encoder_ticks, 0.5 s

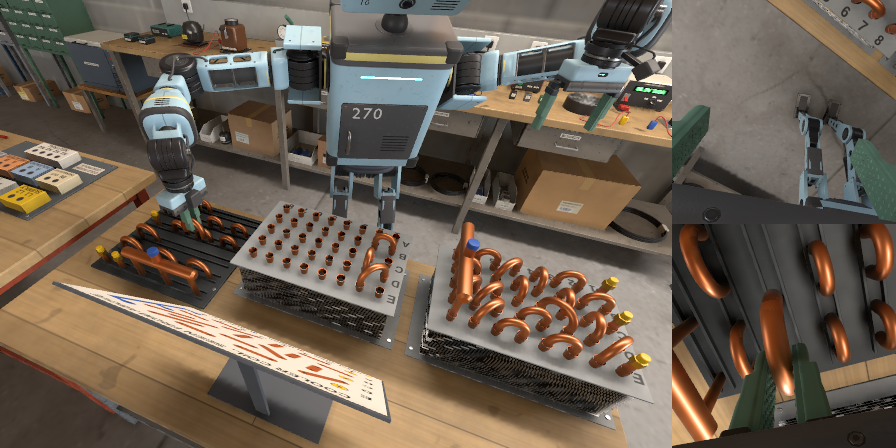R joints 96 83 -93 97 -93 76 -49, 404 -535 133, 1 0 -100, -90 44 -1, 14. L joints 142 60 -95 104 114 -110 48, 409 331 441, 0 0 -100, 0 -100 0, 110. Torso joints 475. Base. Camera 1027 -200 705, -74 6 -67, 4 100 5
3144,2996,994,3153,988,2914,1487,14,3663,2728,966,3235,3343,800,2594,110,475,0,0,2048

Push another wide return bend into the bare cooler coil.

3191,2888,1063,3237,992,3039,1815,0,3663,2728,966,3235,3342,801,2593,110,474,0,0,2048
